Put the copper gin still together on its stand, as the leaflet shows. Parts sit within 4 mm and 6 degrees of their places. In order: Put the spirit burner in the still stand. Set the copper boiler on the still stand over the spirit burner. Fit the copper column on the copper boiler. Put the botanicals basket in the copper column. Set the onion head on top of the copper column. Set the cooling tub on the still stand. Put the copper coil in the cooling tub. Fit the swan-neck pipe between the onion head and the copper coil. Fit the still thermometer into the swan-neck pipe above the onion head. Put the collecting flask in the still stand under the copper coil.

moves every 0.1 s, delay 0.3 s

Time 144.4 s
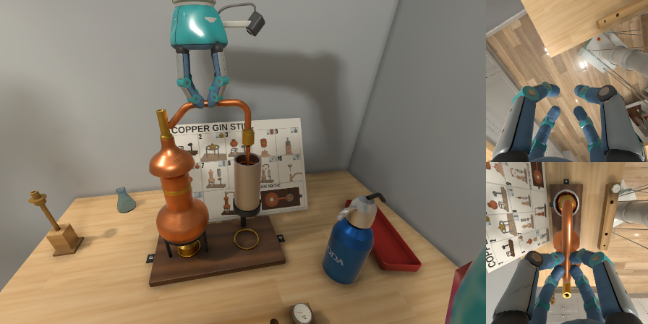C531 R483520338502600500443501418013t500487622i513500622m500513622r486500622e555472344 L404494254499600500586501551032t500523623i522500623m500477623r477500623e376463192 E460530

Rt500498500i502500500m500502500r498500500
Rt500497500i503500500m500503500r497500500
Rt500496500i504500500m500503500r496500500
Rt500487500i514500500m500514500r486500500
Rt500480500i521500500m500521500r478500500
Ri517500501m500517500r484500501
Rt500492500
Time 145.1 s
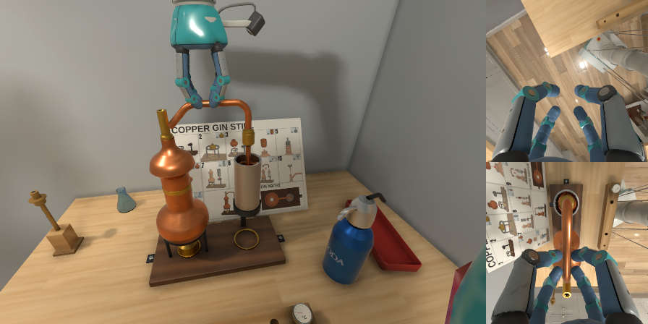C531 R483520338502600500443501418023t500481623i518500623m500518623r481500622e556472344 L404494254499600500586501551032t500523623i522500623m500477623r477500623e377463192 E460530

hold
hold
hold
hold
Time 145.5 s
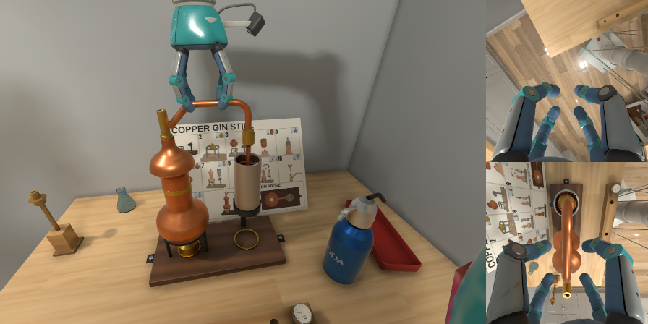C531 R483520338502600500443501418059t500464623i536500623m500536623r464500623e556472344 L404494254499600500586501551032t500523623i522500623m500477623r477500623e377463192 E460530

R501498499
hold
R501496499
R501490499
R501482499
R501473497
R502469493
R507483479
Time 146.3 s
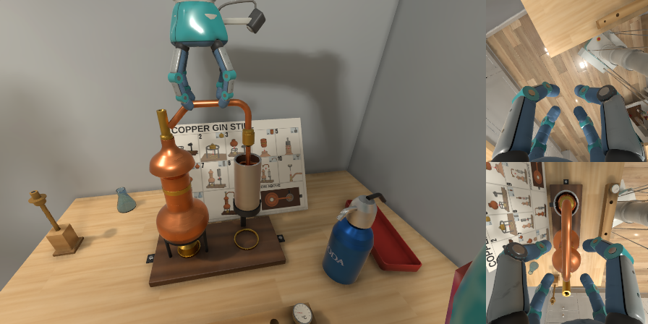C531 R484519338502600500443501418060t500464623i537500623m500537623r464500623e556471344 L404494254499600500586501551032t500523623i522500623m500477623r477500623e377463192 E460530

R512502465500499500500
R514520462500498500500
R512531464500498500500
R511538466500498500500
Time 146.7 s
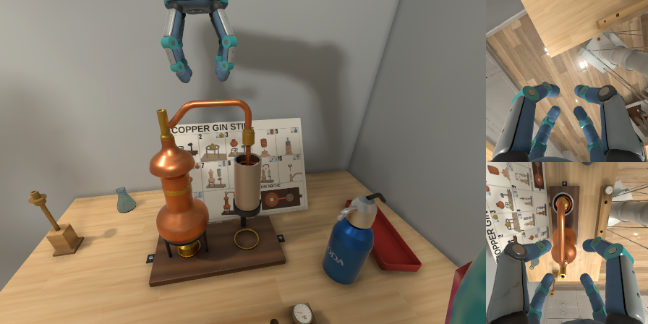C531 R485509334501600500443501418060t500464623i537500623m500537623r464500623e556467344 L404494254499600500586501551032t500523623i522500623m500477623r477500623e377463192 E460530

R512539468500498500500
R515540471500498500500
R518540474500498500500
R521540477499498500500
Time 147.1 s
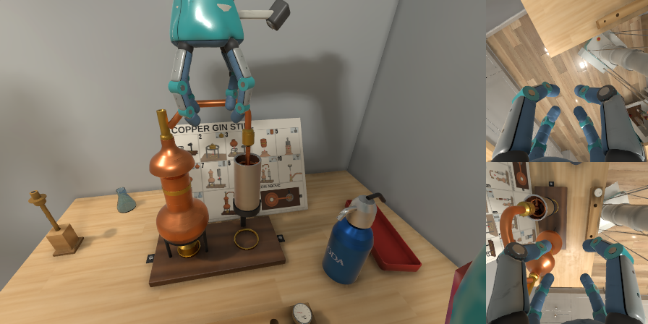C531 R490522318501600500445501416060t500464623i537500623m500537623r464500623e557474344 L404494254499600500586501551032t500523623i522500623m500477623r477500623e376463192 E460530

R524540480499498501500
R527540482500498501500
R528540484
R529540486500498500500
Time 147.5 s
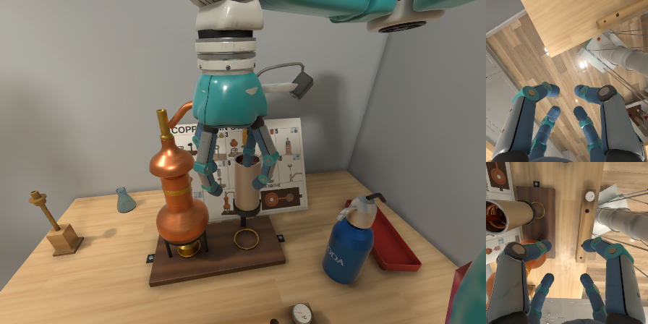C531 R497540307501600500448501415060t500464623i537500623m500537623r464500623e560484343 L404494254499600500586501551032t500523623i522500623m500477623r477500623e376463192 E460530

R530539488500498500500e522517492
R530540489500498500500
R528541490500498500500
R525542491500498500500
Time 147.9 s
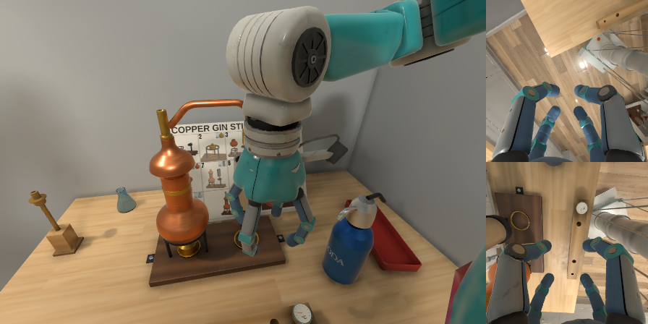C531 R509558300500600500450500413060t500464623i537500623m500537623r464500623e569495340 L404494254499600500586501551032t500523623i522500623m500477623r477500623e376463192 E460530

R521541492
R515537494500499500500
R509531496
R505523498
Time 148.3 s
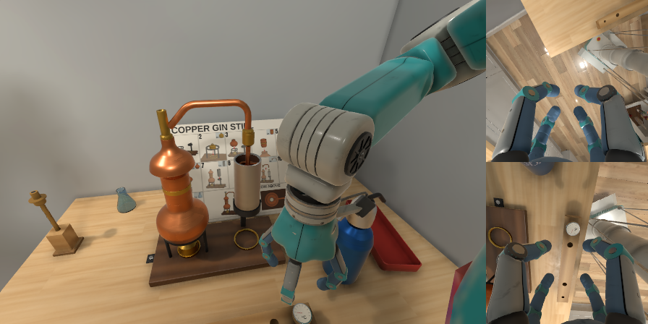C531 R521577296500600500453500412060t500464623i537500623m500537623r464500623e579503336 L404494254499600500586501551032t500523623i522500623m500477623r477500623e376463192 E460530

R502516500
R501508500
hold
hold
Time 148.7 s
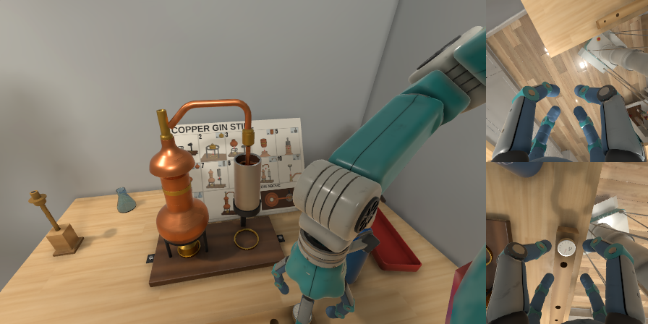C531 R526591294500600500453500412060t500464623i537500623m500537623r464500623e582510331 L404494254499600500586501551032t500523623i522500623m500477623r477500623e376463192 E460530

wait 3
R500499500
hold
R500499500
hold
hold
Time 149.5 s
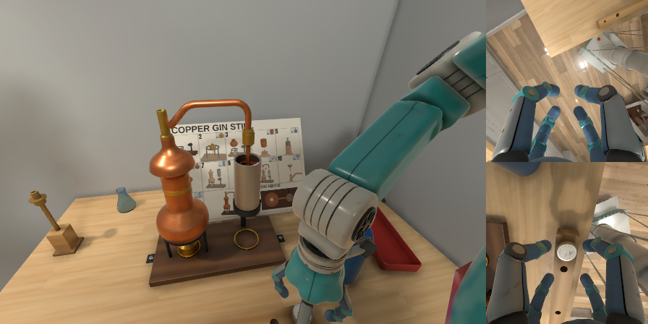C531 R526594294500600500453500412060t500464623i537500623m500537623r464500623e582511331 L404494254499600500586501551032t500523623i522500623m500477623r477500623e376463192 E460530

R500505500t500504500i494500500m500495500r505500500
R500512499
R500516499t500504500i494500500m500495500r505500500
R500516500t500504500m500495500r504500500
R500513499t500504499i493500498m500494498r507500498
R500509499t500502500i499500500m500498500r502500500
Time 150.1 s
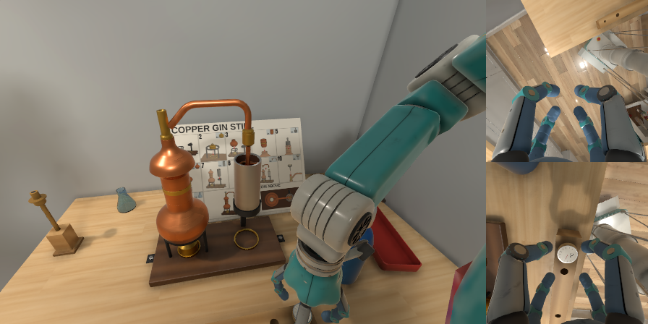C531 R525596294501600500453500412054t500466623i533500624m500534623r467500623e581512330 L404494254499600500586501551032t500523623i522500623m500477623r477500623e376463192 E460530

Rt500504499i492500498m500493498r507500498
Rt500500501i502500501m500501501r498500501
R501499500
Ri504500501
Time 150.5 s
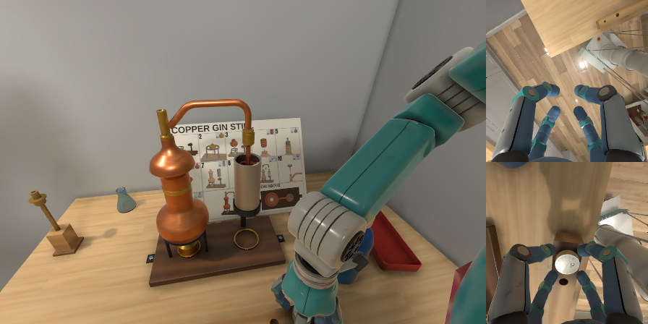C531 R525603294500600500453500412044t500471622i527500623m500528622r472500622e580515329 L404494254499600500586501551032t500523623i522500623m500477623r477500623e376463192 E460530

hold
hold
Rt500505500i494500500m500495500r505500500
Ri494500500
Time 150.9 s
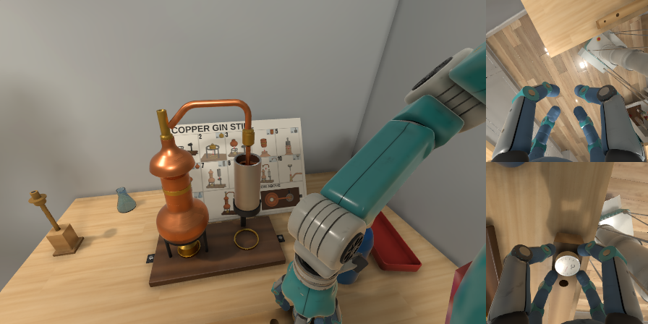C531 R525603294500600500453500412045t500471623i529500623m500529623r471500623e580516328 L404494254499600500586501551032t500523623i522500623m500477623r477500623e376463192 E460530

Rt500506500i494500500m500495500r505500500
Rt500505500i494500500m500495500r505500500
Rt500505500i494500500m500495500r505500500
Rt500505500i494500500m500495500r505500500
Rt500502499i497500499m500498499r502500499
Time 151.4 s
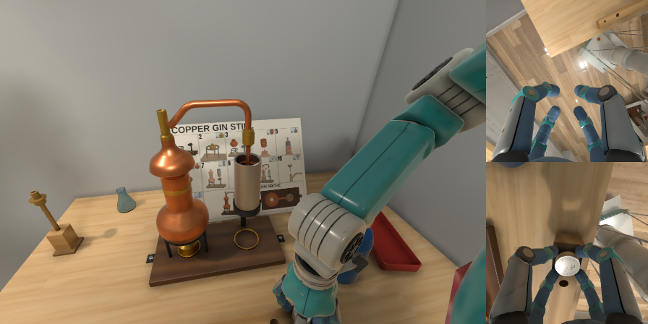C531 R525603294500600500453500412035t500476623i524500623m500525623r475500623e580516328 L404494254499600500586501551032t500523623i522500623m500477623r477500623e376463192 E460530

Rt500505498i492500496m500493497r507500497
Rt500508496i487500494m500488495r512500495
R500499499t500510496i485500493m500486494r514500494
R500494499t500509496
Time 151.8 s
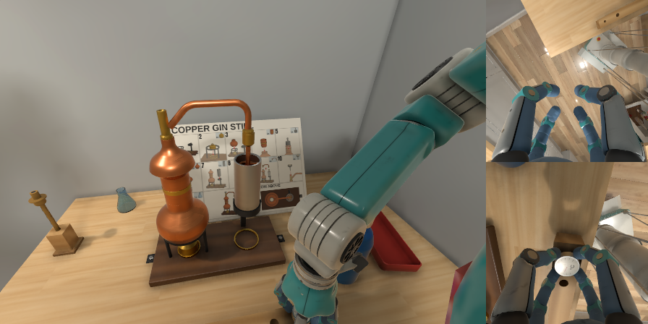C531 R525603294500600500453500412030t500479624i521500624m500522624r478500624e580516328 L404494254499600500586501551032t500523623i522500623m500477623r477500623e376463192 E460530

R500487499i486500494
R499478500
R498469500
R493462501
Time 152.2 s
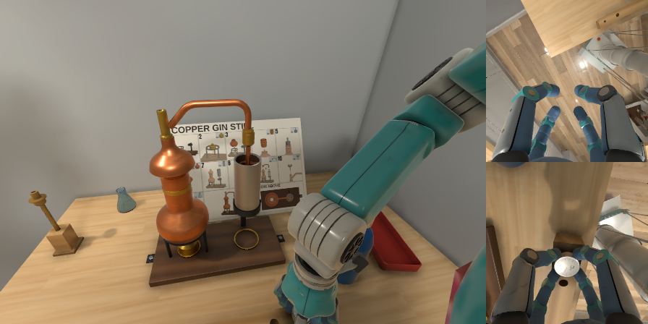C531 R525602294500600500453500412028t500480623i520500623m500521623r479500623e580515329 L404494254499600500586501551032t500523623i522500623m500477623r477500623e376463192 E460530

R485459503
R476458505
R471458506
R469459506
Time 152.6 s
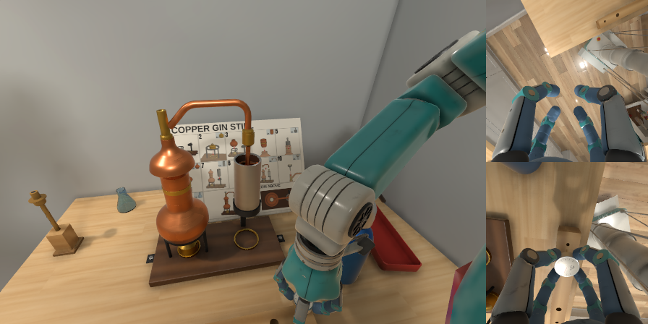C531 R524590294500600500453500412028t500480623i520500623m500521623r479500623e581510332 L404494254499600500586501551032t500523623i522500623m500477623r477500623e376463192 E460530

R468460507
R468460508
R469461510
R469460512
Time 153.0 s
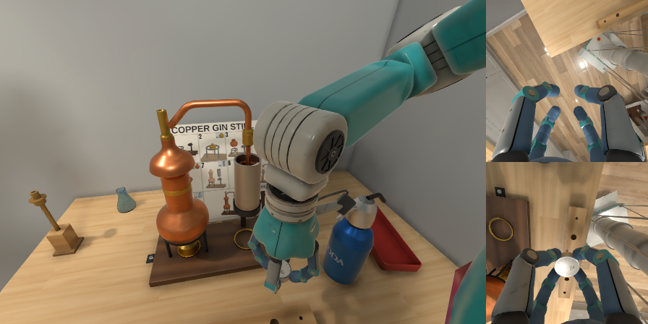C531 R512572297500600500453500412028t500480623i520500623m500521623r479500623e571503337 L404494254499600500586501551032t500523623i522500623m500477623r477500623e377463192 E460530

R471460513
R472460514
R472460515501500501500
R473459517
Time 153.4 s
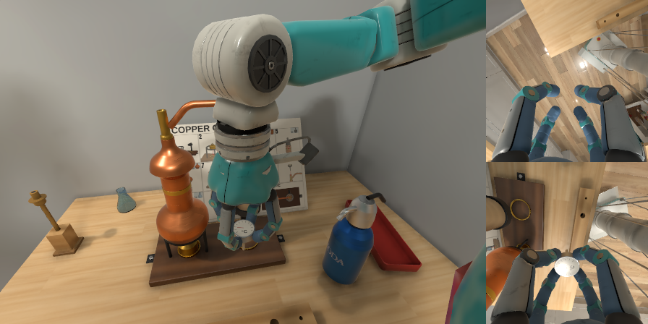C531 R498555301501600500454500411028t500480623i520500623m500521623r479500623e559494341 L404494254499600500586501551032t500523623i522500623m500477623r477500623e377463192 E460530

R475459518
R477459521
R479460523
R480460524
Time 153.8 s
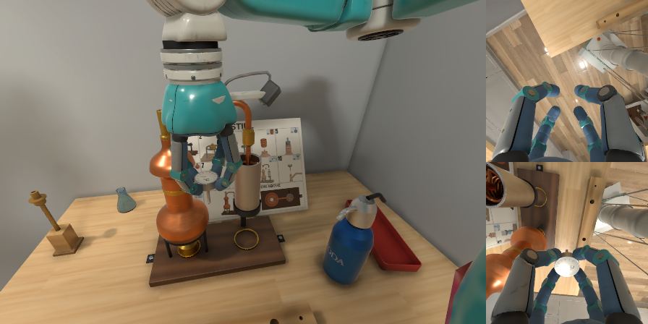C531 R486537308500600500454500411028t500480623i520500623m500521623r479500623e550484342 L404494254499600500586501551032t500523623i522500623m500477623r477500623e377463192 E460530

R480460525
R481462527
R482466528
R484476527
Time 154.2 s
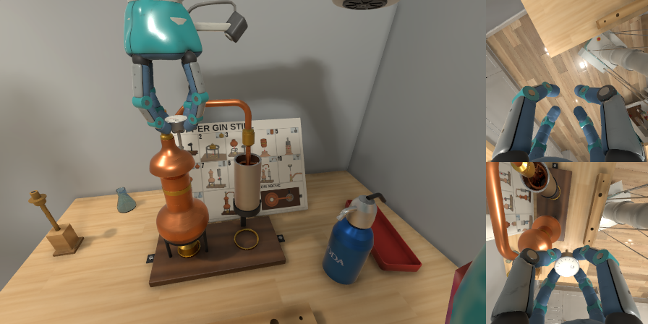C531 R476520318500600500454500411028t500480623i520500623m500521623r479500623e544475342 L404494254499600500586501551032t500523623i522500623m500477623r477500623e376463192 E460530

R486492523
R490505516
R496511507
R500510501
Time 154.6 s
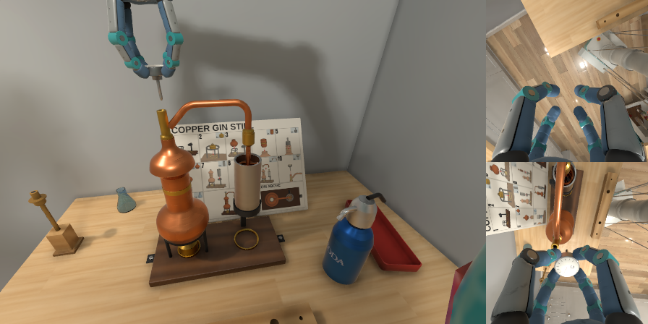C531 R468506331500600500454500411028t500480623i520500623m500521623r479500623e539467341 L404494254499600500586501551032t500523623i522500623m500477623r477500623e377463192 E460530

hold
hold
hold
hold
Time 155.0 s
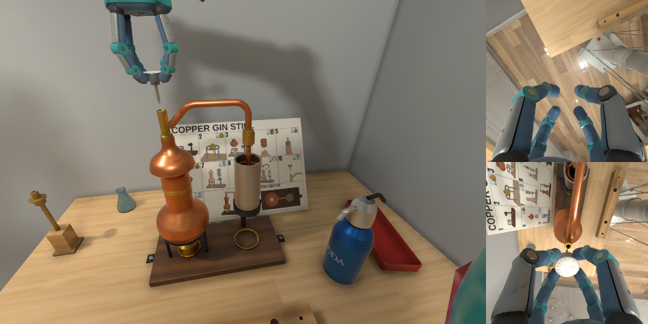C531 R465510335500600500454500411028t500480623i520500623m500521623r479500623e537469341 L404494254499600500586501551032t500523623i522500623m500477623r477500623e377463192 E460530

hold
hold
R501499498
hold
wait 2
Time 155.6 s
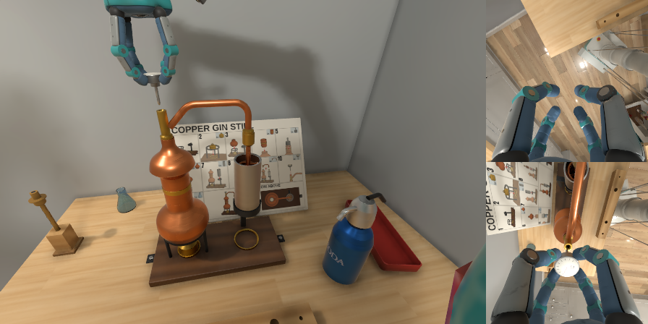C531 R465510335500600500454500411028t500480623i520500623m500521623r479500623e537469341 L404494254499600500586501551032t500523623i522500623m500477623r477500623e377463192 E460530

R502499499
R502501499499500500500
R502503499
R502504498e500499500
R501504498
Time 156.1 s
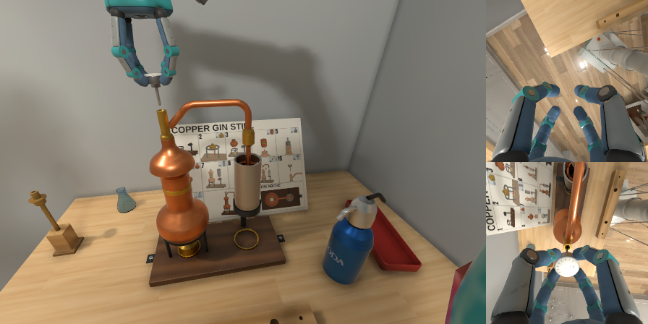C531 R465511335500600500454500411028t500480623i520500623m500521623r479500623e537469341 L404494254499600500586501551032t500523623i522500623m500477623r477500623e377463192 E460530

R501503499
R501504499
R501504500
R500504499
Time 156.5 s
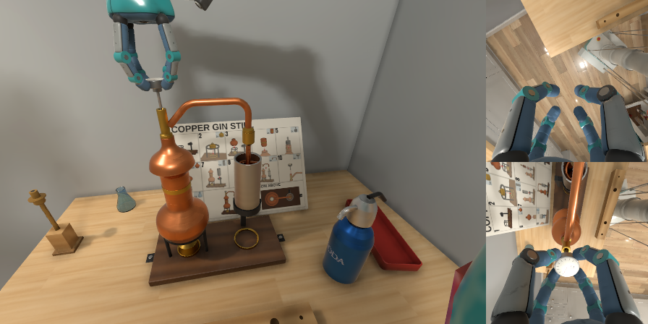C531 R465512335500600500454500411028t500480623i520500623m500521623r479500623e538469341 L404493254499600500586501551032t500523623i522500623m500477623r477500623e377462192 E460530

R500504499
R501504499
R501504499
R501504499
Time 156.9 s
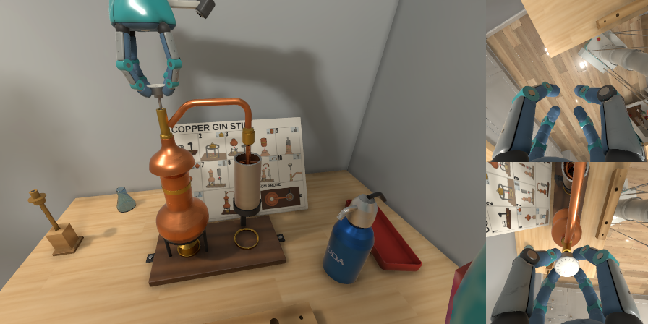C531 R465515335500600500454500411028t500480623i520500623m500521623r479500623e538470341 L404493254499600500586501551032t500523623i522500623m500477623r477500623e377462192 E460530

R501504499
R501504499
R501504499500500499500
R501504499
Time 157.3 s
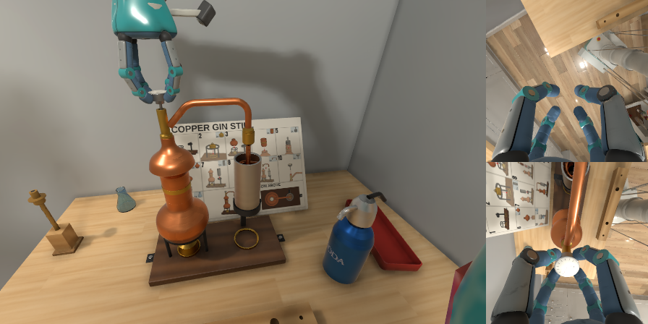C531 R465517335500600499454500411028t500480623i520500623m500521623r479500623e538472341 L404493254499600500586501551032t500523623i522500623m500477623r477500623e377462192 E460530

R500503499
R500502499
R501498499
hold
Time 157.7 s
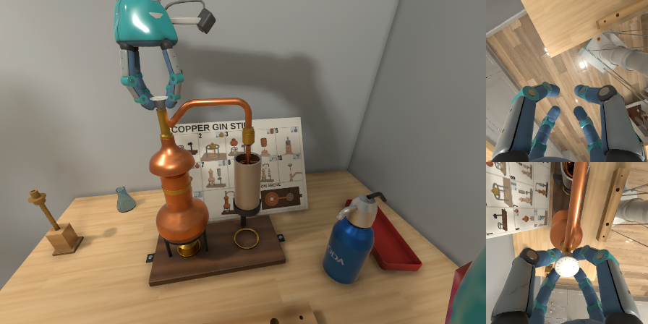C531 R466519335501600499454500411027t500480623i520500623m500521623r479500623e538473341 L404493254499600500586501551032t500523623i522500623m500477623r477500623e377462192 E460530

hold
hold
hold
R501499500
Rt500505498i492500497m499492497r508500497
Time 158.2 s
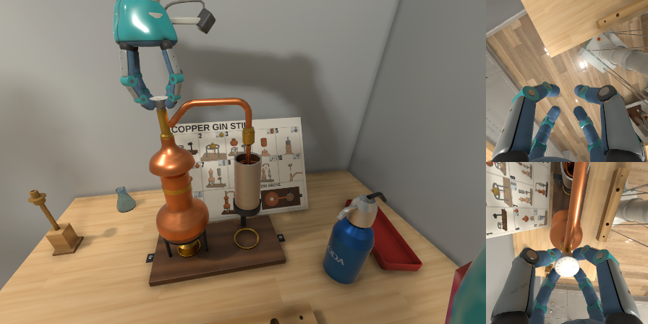C531 R466519334501600499454500411027t500480623i520500623m500521623r479500623e538473341 L404493254499600500586501551032t500523623i522500623m500477623r477500623e377462192 E460530

Rt500501500i499500500m500499500r501500500
Rt500499500i501500500m500501500r499500500
Rt500498500i502500500m500502500r498500500
Rt500496500i503500500m500503500r497500500
Rt500493500i507500500m500506500r494500500
Rt500491500i510500500m500508500r492500500
R500498499
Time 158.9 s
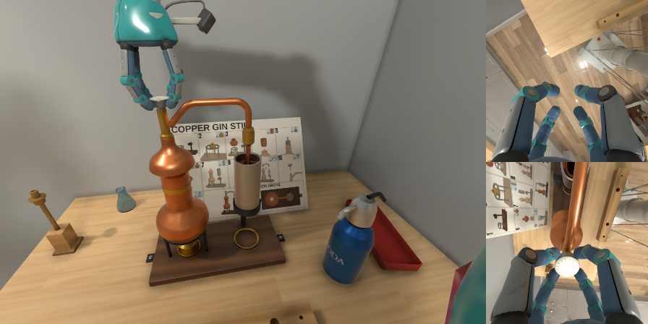C531 R466519335501600499454500411032t500478623i522500624m500523623r477500623e538473341 L404493254499600500586501551032t500523623i522500623m500477623r477500623e377462192 E460530

hold
hold
hold
R501498499
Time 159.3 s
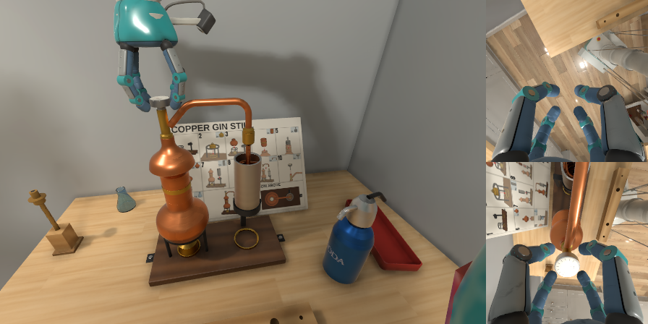C531 R465519335501600499454500411048t500469623i531500624m500530623r469500623e538473341 L404493254499600500586501551032t500523623i522500623m500477623r477500623e377462192 E460530

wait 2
R501496499
R501490499
R500482499
R498476498
R495470496
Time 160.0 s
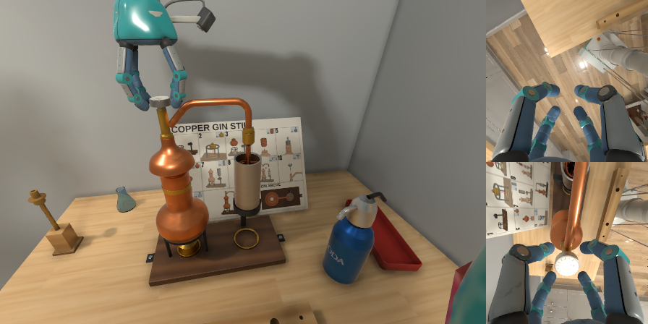C531 R466518335501600499454500411050t500468623i532500624m500531623r468500623e538473341 L404493254499600500586501551032t500523623i522500623m500477623r477500623e377462192 E460530

R489465492
R485463489e484473492
R482463486e481469489
R481465487e480472487
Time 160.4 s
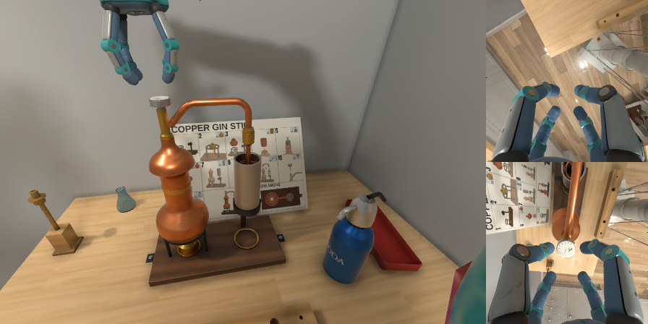C531 R464508334501600499454500411050t500468623i532500624m500531623r468500623e536468340 L404493254499600500586501551032t500523623i522500623m500477623r477500623e376462192 E460530

R483470488e484475487
R487475491500501501500e487479489
R490481493
R494487495
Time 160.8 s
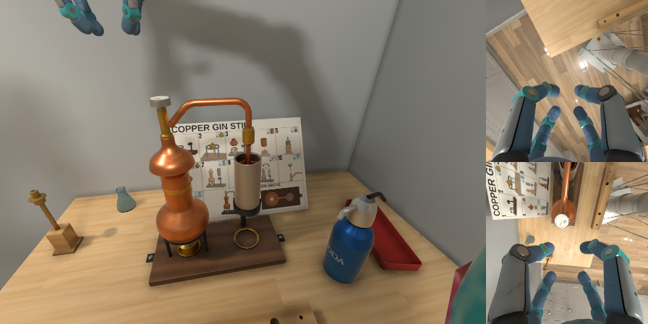C531 R456493328501600499454500411050t500468623i532500624m500531623r468500623e527456336 L404493254499600500586501551032t500523623i522500623m500477623r477500623e377462192 E460530

R497492496
hold
hold
R501499500
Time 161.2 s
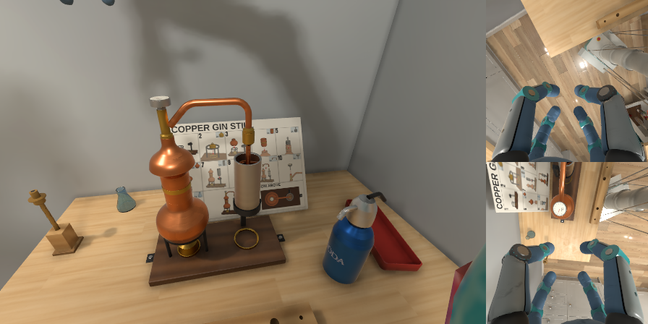C531 R452486326501600499453500412050t500468623i532500624m500532623r468500623e522449332 L404493254499600500586501551032t500523623i522500623m500477623r477500623e377462192 E460530

B500500496
B500500486
B500500473
B500499461
R503499500 L502498500 B500498452
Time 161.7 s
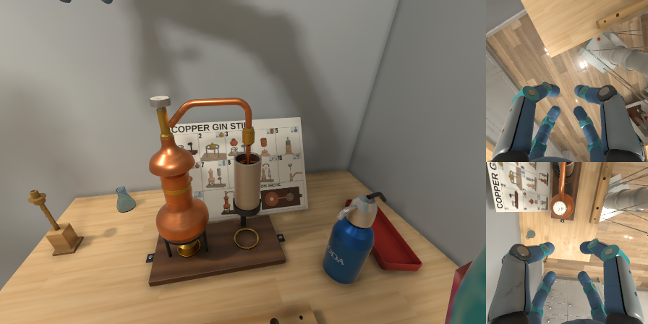C531 R451486326501600499453500412050t500468623i532500624m500532623r468500623e522449331 L404493254499600500586501551032t500523623i522500623m500477623r477500623e377462192 E460530

L501499501 B500496445
B500494437
R500499501 B500493431
B500490428
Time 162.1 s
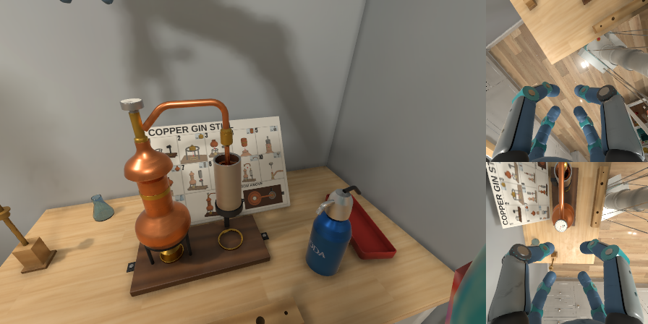C530 R452486326501600500453500412050t500468623i532500624m500532623r468500623e522449332 L404493254499600500586501551032t500523623i522500623m500477623r477500623e376463192 E460530

L501499501 B499487428
L500499501 B498484429
B498482431
B498479433
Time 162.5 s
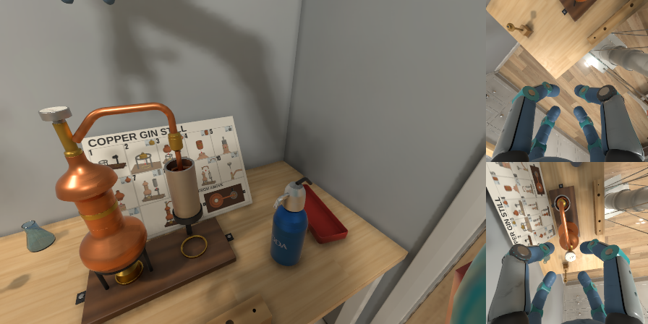C530 R452486326501600500453500412050t500468623i532500624m500532623r468500623e522449332 L404493254499600500586501551032t500523623i522500623m500477623r477500623e376463193 E460530

R501499500 B497476439
B497473444
B498471447
B499469455
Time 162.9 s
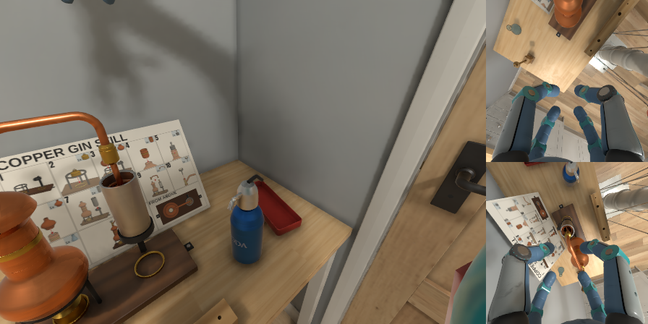C530 R452486326501600499453500412050t500468623i532500624m500532623r468500623e522449332 L404493254499600500586501551032t500523623i522500623m500477623r477500623e376463193 E460530

B499467467
R499499499 L500499499 B500466475
B501465480
R502497498 B500464485
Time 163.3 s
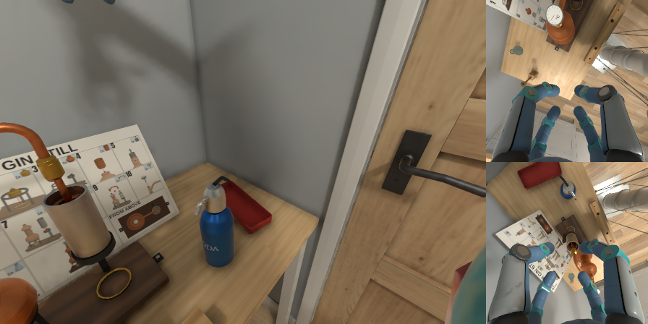C531 R452486326500600499453500412050t500468623i532500624m500532623r468500623e522449332 L404493254499600500586501551032t500523623i522500623m500477623r477500623e376463193 E460530

B497464478
L500499498 B493465458
R502498498 B489466438
R504498500 L503498500 B486465423
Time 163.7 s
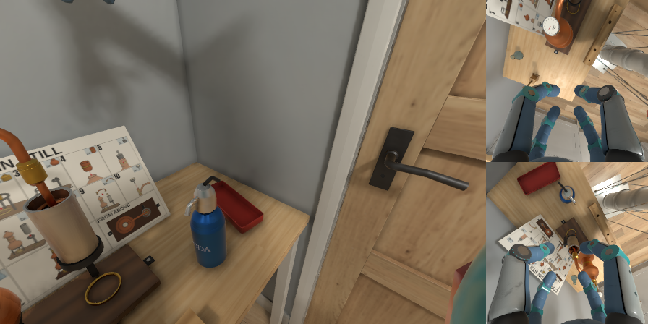C531 R452486326501600499453500412050t500468623i532500624m500532623r468500623e523449331 L404493254499600500586501551032t500523623i522500623m500477623r477500623e377462192 E460530

B483465414
L500499501 B480464406
R500499500 B478463401
B477462398
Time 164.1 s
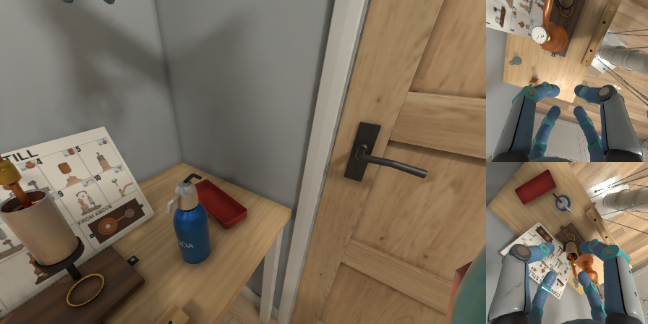C530 R452485326501600500453500412050t500468623i532500624m500532623r468500623e522449332 L404493254499600500586501551032t500523623i522500623m500477623r477500623e376463193 E460530

L501499500 B476460398
B476458399
B478456402
B480454407
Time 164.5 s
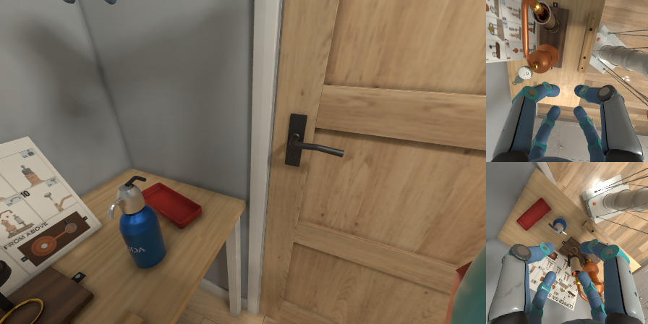C530 R452486326501600499453500412050t500468623i532500624m500532623r468500623e523449332 L404493255499600500586501551032t500523623i522500623m500477623r477500623e377463193 E460530

B482453414
B485451423
B488449434
B492448446
